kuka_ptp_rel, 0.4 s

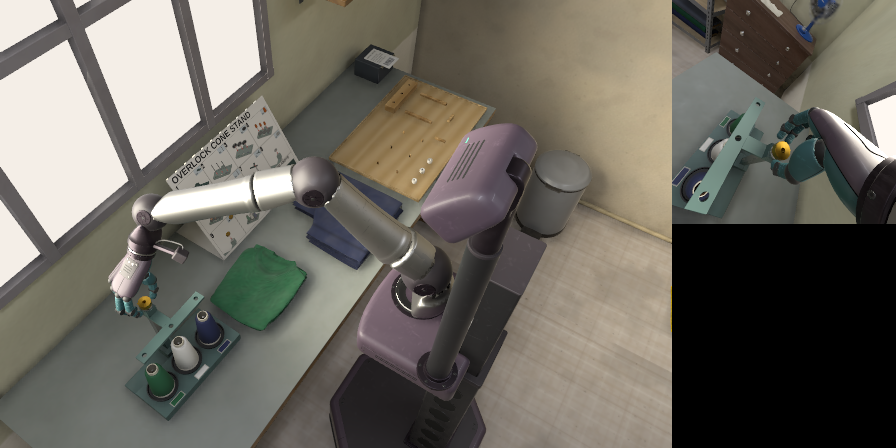R joints -23 45 11 61 25 57 -68, 567 390 268, 1 -3 -100, 6 100 -3, 34, tips 15 22 124, 24 71 125, 6 71 125, -10 40 65, -21 39 58. Torso joints 711. Base. Camera -122 676 1363, 32 -52 -79, -84 -54 1

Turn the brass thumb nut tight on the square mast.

PTP_REL {A1 -1.15, A2 10.54, A3 3.68, A4 -19.09, A5 -4.28, A6 21.42, A7 -15.60}
GRIP(33.5)
SET_ring({ring_x 0.1, ring_y -0.1, ring_z 1.1})
